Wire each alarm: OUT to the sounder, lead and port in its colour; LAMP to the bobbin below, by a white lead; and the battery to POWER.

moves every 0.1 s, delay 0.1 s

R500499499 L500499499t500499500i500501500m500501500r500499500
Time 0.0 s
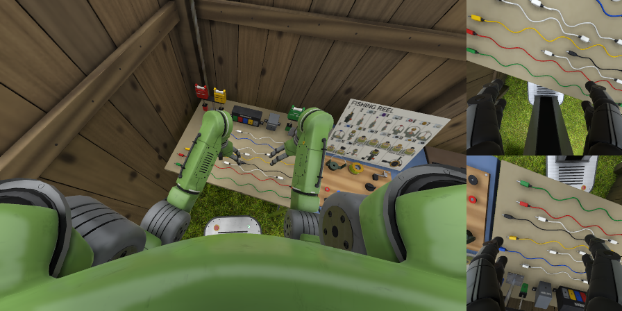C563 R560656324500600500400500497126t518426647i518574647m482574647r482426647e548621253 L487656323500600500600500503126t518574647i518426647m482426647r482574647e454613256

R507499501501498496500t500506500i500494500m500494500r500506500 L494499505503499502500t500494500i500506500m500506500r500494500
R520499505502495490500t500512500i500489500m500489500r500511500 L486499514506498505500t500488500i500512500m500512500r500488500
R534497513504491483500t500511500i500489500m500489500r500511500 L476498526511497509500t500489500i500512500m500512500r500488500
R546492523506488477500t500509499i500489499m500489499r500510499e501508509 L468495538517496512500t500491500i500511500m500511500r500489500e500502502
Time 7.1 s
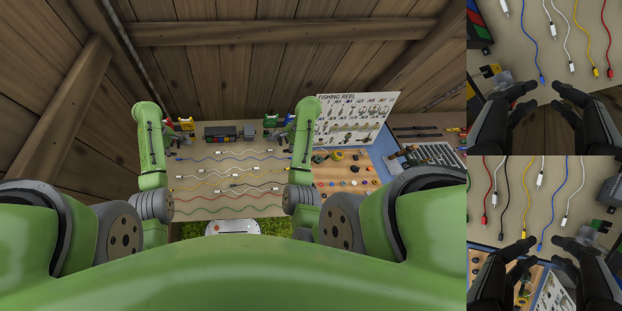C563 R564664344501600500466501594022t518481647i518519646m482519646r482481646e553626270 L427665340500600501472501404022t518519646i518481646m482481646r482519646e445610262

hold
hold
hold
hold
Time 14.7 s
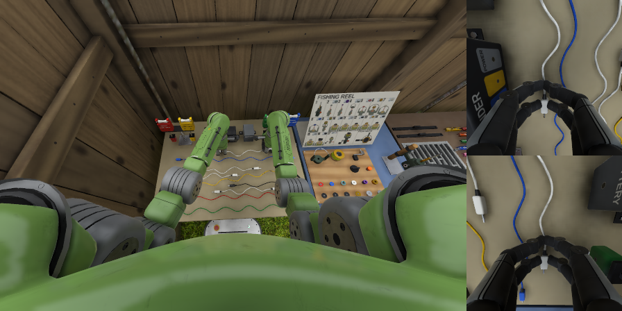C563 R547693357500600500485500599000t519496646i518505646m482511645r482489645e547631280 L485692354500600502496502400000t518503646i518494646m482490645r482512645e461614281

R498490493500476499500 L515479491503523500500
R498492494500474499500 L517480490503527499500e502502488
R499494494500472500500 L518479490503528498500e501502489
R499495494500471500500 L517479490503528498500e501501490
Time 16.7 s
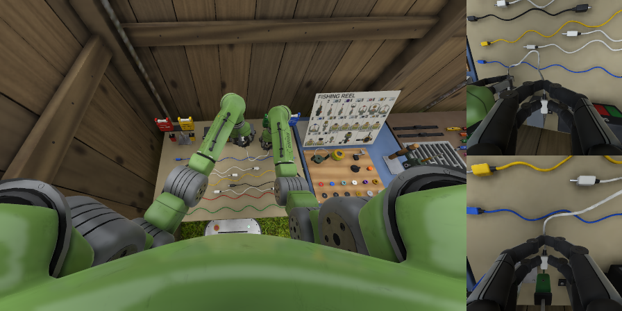C563 R546689359500600501400500490000t519496646i518505646m482511645r482489645e547631281 L511664350521598501402521497000t518503646i518494646m482490645r482512645e466609280

hold
L499500499
hold
R499500501
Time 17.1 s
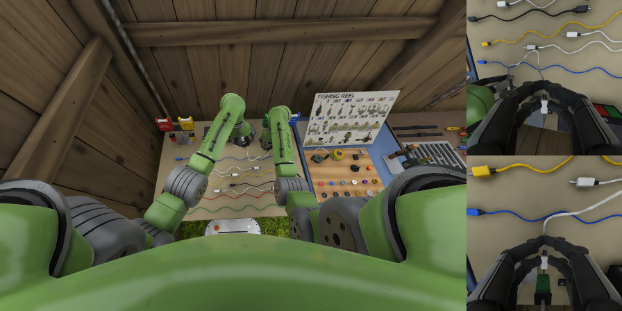C563 R546689360500600501400500491000t519496646i518505646m482511645r482489645e547632282 L511664351521598501402521497000t518503646i518494646m482490645r482512645e465610281

hold
hold
hold
R500498500
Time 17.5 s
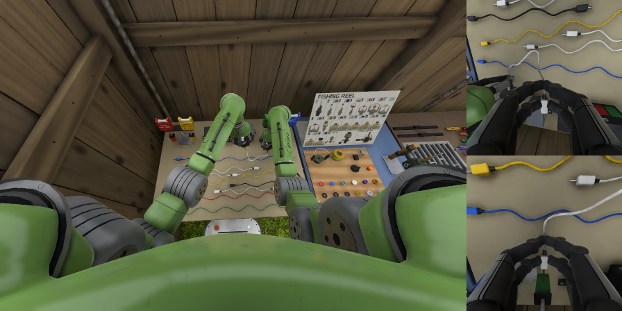C563 R546689360500600501400500491000t519496646i518505646m482511645r482489645e547631282 L511664351521598501402521497000t518503646i518494646m482490645r482512645e465610280

R500498502
R500498503
R500498503
R499498503
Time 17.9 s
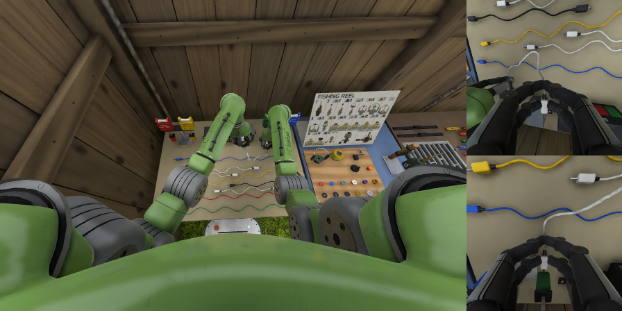C563 R546689361500600501400500491000t519496646i518505646m482511645r482489645e547631283 L511664351521598501402521497000t518503646i518494646m482490645r482512645e465610280

R499498502
R499499502
R500499503
R500499504
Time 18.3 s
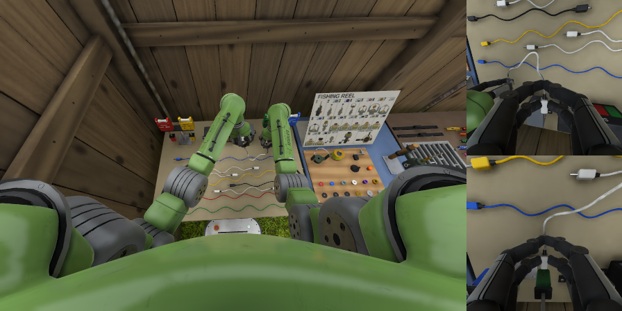C563 R546688363500600501400500491000t519496646i518505646m482511645r482489645e547630285 L511664351521598501402521497000t518503646i518494646m482490645r482512645e465610280

R499499504
R499499503
R499499503
R499498504
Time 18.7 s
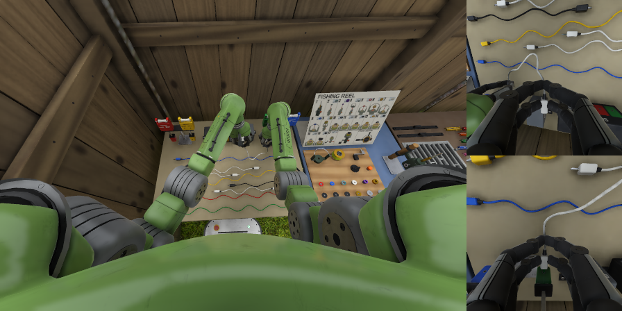C563 R546689364500600501400500491000t519496646i518505646m482511645r482489645e547629286 L511664351521598501402521497000t518503646i518494646m482490645r482512645e465610280

R499498506
R499497507
R499497507
R499497508
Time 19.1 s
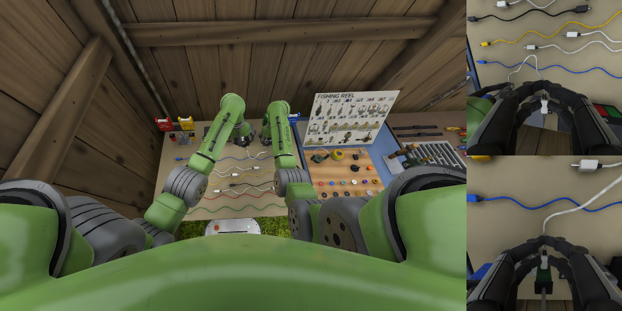C563 R546688366500600501400500490000t519496646i518505646m482511645r482489645e547629289 L511664351521598501402521497000t518503646i518494646m482490645r482512645e465610281

R498496509
R498495510
R498494512
R498495513
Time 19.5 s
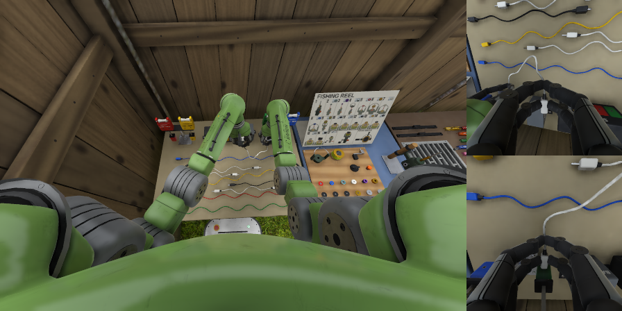C563 R546688368500600500400500490000t519496646i518505646m482511646r482489645e547628292 L511664352521598501402521497000t518503646i518494646m482490645r482512645e465610282

hold
R498495508
R498496506
R499497503
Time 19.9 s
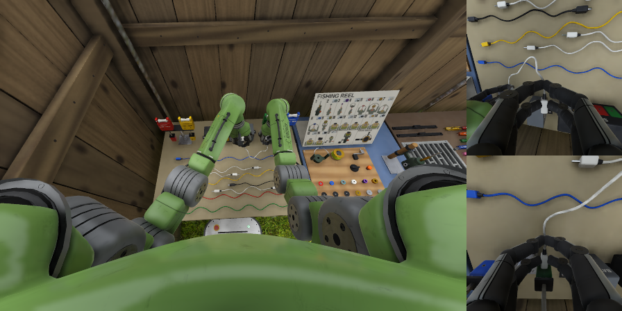C563 R546688369500600500400500490000t519496646i518505646m482511645r482489645e547627292 L511664352521598501402521497000t518503646i518494646m482490645r482512645e465610282

R499497502
hold
hold
hold
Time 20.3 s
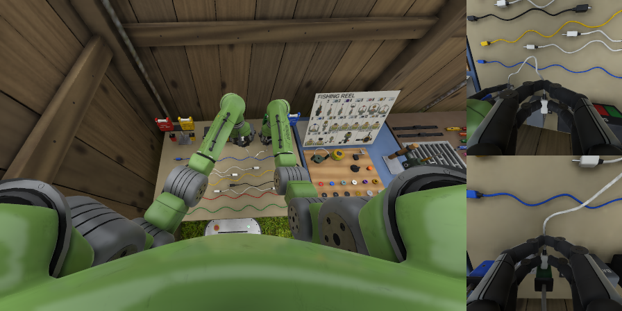C563 R546688367500600501400500490000t519496646i518505646m482511645r482489645e547628290 L511664351521598501402521497000t518503646i518494646m482490645r482512645e465610281

R499498501t500537470i500451453m500451459r500547461
R500499499500500500500t500523483i500466474m500465477r500534478
Rt500500496i500495494m500491495r500509496
Rt500487500i500511500m500506501r500494501
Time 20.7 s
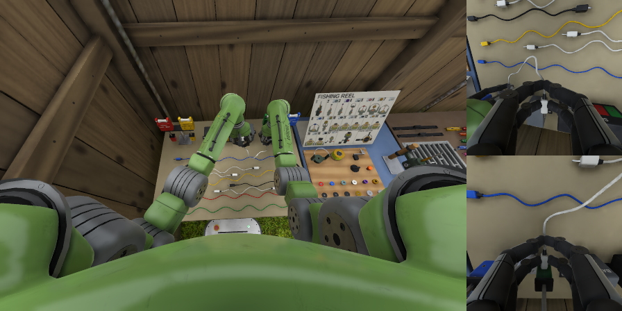C563 R546688367500600500400500490000t519495646i518505645m482511646r482489645e547628289 L511664351521598501402521497000t518503646i518494646m482490645r482512645e465610280

Rt500486501i500514501m500507501r500493502
R499498499i500515503m500507501r500493502
R500495498t500496501i500509502m500504501r500496501
R500490496i500502500m500501500r500499500
